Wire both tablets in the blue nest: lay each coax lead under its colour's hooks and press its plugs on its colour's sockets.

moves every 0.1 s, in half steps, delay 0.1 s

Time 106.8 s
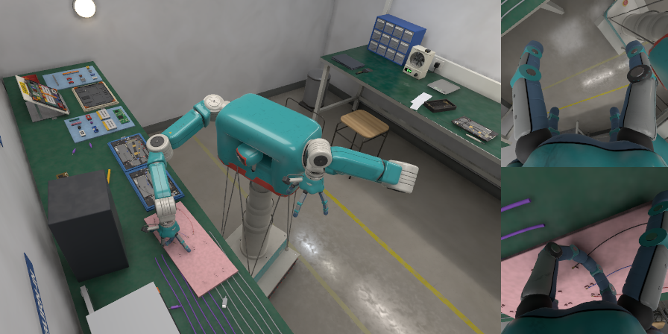C542 R437794451500600500546500589000t500496611i594500610m500505611r408500612e420729521 L561712442499600500420500560126t500573623i573500623m500427623r427500623e631679443

R495500504t500497499i501500500m500503499r497500497
Rt500493500i503500498m500507500r497500497
Rt500493500i502500498m500507500
hold
Ri501500499m500503500r499500499
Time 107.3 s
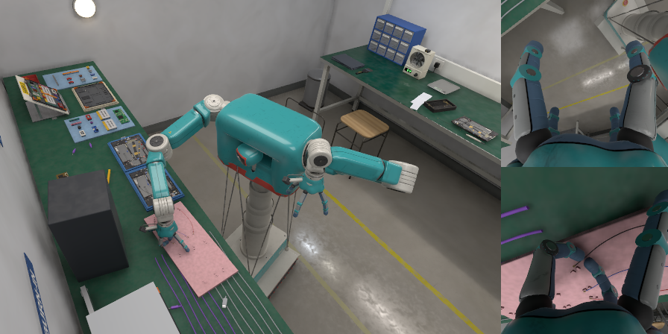C542 R436794452500600500546500589007t500490611i595500609m500510611r405500609e419729522 L561712442499600500420500560126t500573623i573500623m500427623r427500623e631679443

Rt500499500
hold
R503496500i503500497
R510496497
R515498496
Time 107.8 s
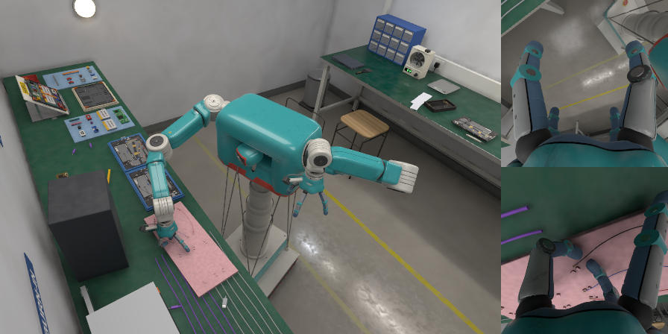C542 R436794452500600500546500589012t500487611i594500610m500513611r404500608e419729522 L561712442499600500420500560126t500573623i573500623m500427623r427500623e631679443

R513502495
R511502495i502500498
hold
hold
Rm500501501
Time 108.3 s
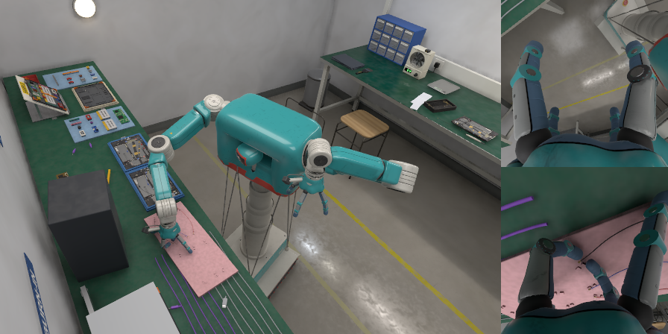C542 R439795451500600500546500589011t500488611i594500610m500512610r404500608e421729520 L561712442499600500420500559126t500573623i573500623m500427623r427500623e631679443

hold
R500498503500502500500t500499501
R499496504500504500500
R499496504500506500500
R499500504
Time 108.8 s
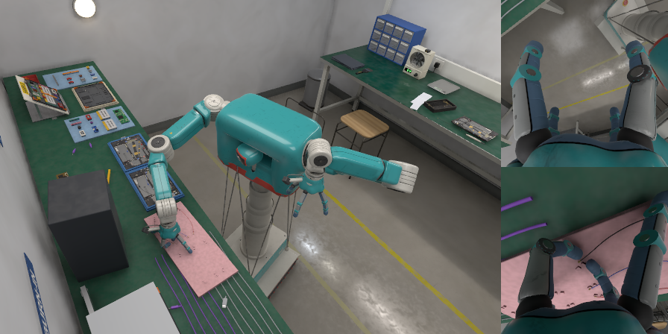C542 R439795451500600500548500588012t500487611i594500611m500513611r404500608e421729520 L561712442499600500420500559126t500573623i573500623m500427623r427500623e631679443

R500502503
hold
hold
Rt500505500m500495500
hold
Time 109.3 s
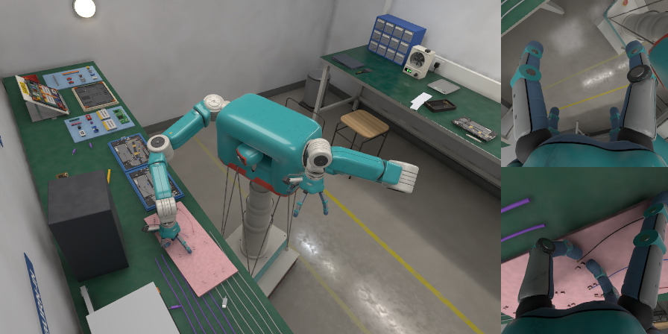C542 R438795451500600500549500587012t500487611i594500611m500513611r404500608e420729521 L561712442499600500420500559126t500573623i573500623m500427623r427500623e631679443

Rt500505500
Rt500505500m500495500
Rt500505500m500495500
Rt500504500
Rt500501499m500499499
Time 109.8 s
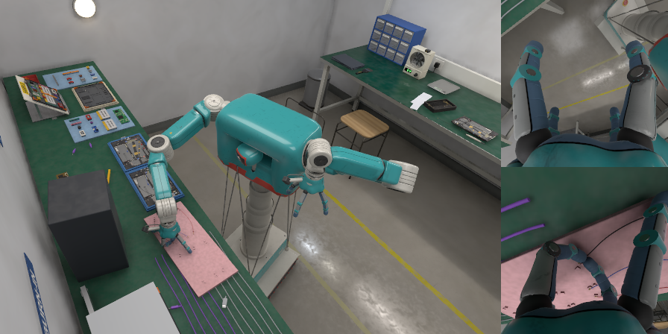C542 R439795451500600500549500587000t500495611i594500611m500507611r404500608e420729521 L561712442499600500420500559126t500573623i573500623m500427623r427500623e631679443

Rt500502498i501500499m500496497r502500502
R500496500i498500502m500495496r504500504
R500488500i496500503m500495497r505500504
R500484500i495500504r505500504
Ri496500503r505500504
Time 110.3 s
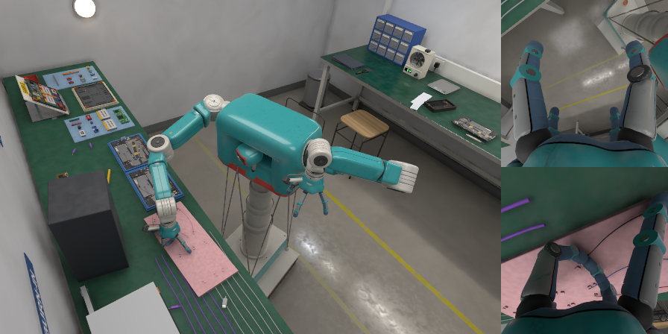C542 R438794451500600500549500587000t500496610i592500613m500506610r407500611e420729521 L561712442499600500420500559126t500573623i573500623m500427623r427500623e631679443

R500494503t500503498i496500503r505500504
Rr506500504
hold
R500492503500500497500
R497464508494500488500m500496497r503500502
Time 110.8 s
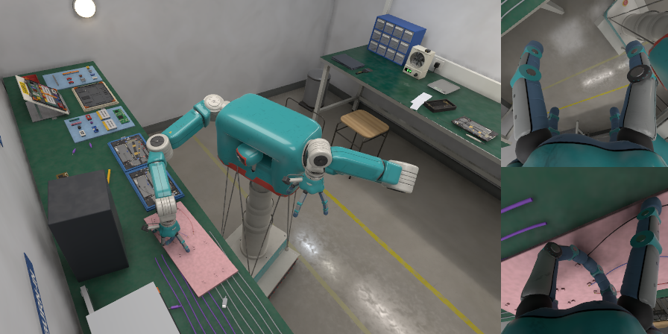C542 R438793451500600500549500587000t500496610i586500616m500505611r415500617e420728521 L561712442499600500420500559126t500573623i573500623m500427623r427500623e631679443

R490430517487500476500t500502499
R477396543484500471500i501500499r502500501
R468378563484500471500m500496498r500500499
R467380557490500480500r499500499
R470400545i499500500
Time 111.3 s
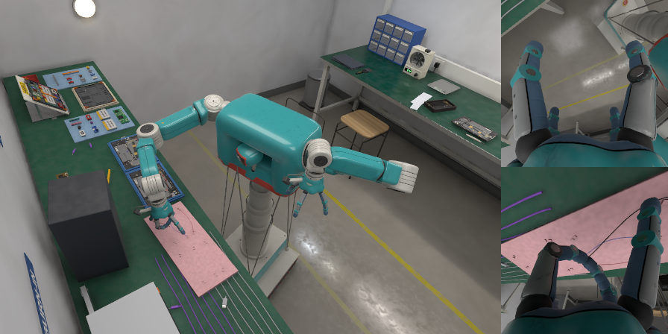C542 R434773459519597489549500587000t500496611i586500616m500506611r418500619e406722535 L561712442499600500420500559126t500573623i573500623m500427623r427500623e631679443

R466434552i498500501
R457468570
R443490597500502500500
R433494612
R429496621501502498500
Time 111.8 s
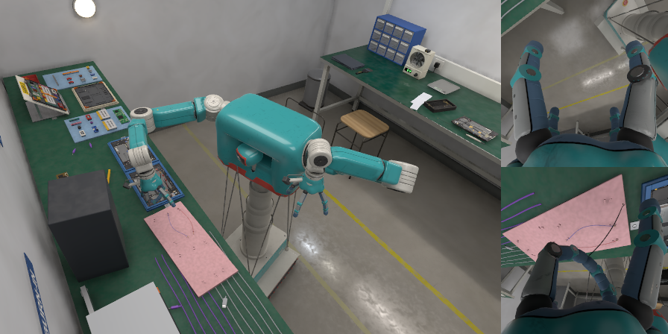C542 R423758477522597487550500587000t500496611i585500617m500505611r417500618e396716554 L561712442499600500420500559126t500573623i573500623m500427623r427500623e631679443

R426498624501504498500
R424498628
R425498626500502500500m500497497r499500500
R426498624500502500500
R425498626502502501500
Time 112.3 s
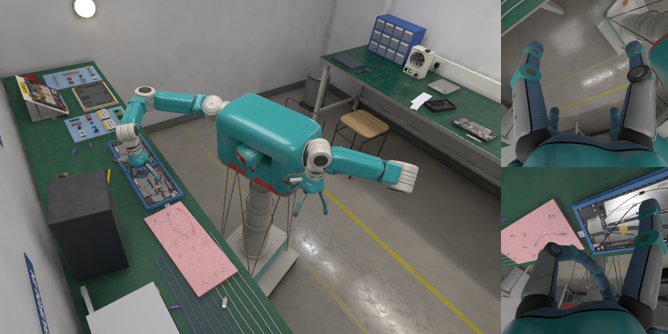C542 R403758510523596486552500585000t500496611i585500617m500505611r416500618e393710590 L561712442499600500420500559126t500573623i573500623m500427623r427500623e631679443

R425496626502502501500r499500499
R426496624500504500500
R425498626
R425498623502502501500r501500500
R430498615502502501500
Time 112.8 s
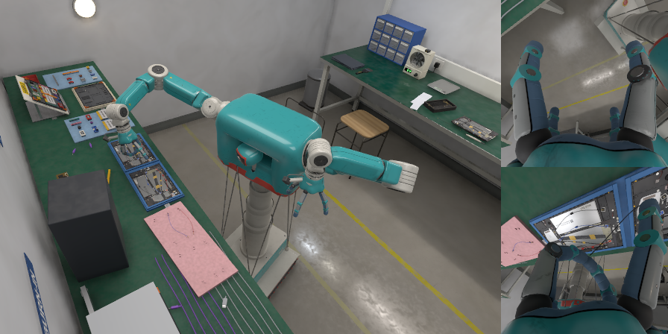C542 R382758544522596485554500584000t500496611i585500617m500506611r415500617e404696616 L561712442499600500420500559126t500573623i573500623m500427623r427500623e631679443

R439496604
R448498591
R454498578500502500500
R464502561
R474508547
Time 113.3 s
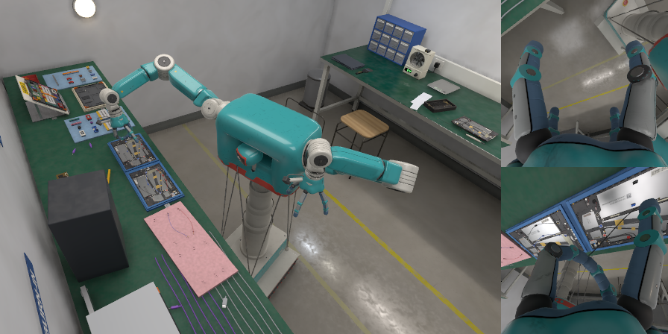C542 R366758571522596485556500583000t500496611i585500617m500506611r416500617e410688622 L561712442499600500420500559126t500573623i573500623m500427623r427500623e631679443

R482516529
R489520519
R496514509
hold
hold
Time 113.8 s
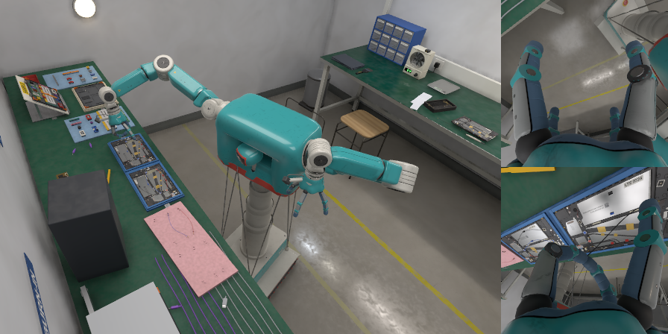C542 R361762579522596485556500583000t500496611i585500617m500506611r416500617e410689622 L561712442499600500420500559126t500573623i573500623m500427623r427500623e631679443

hold
hold
hold
hold
hold
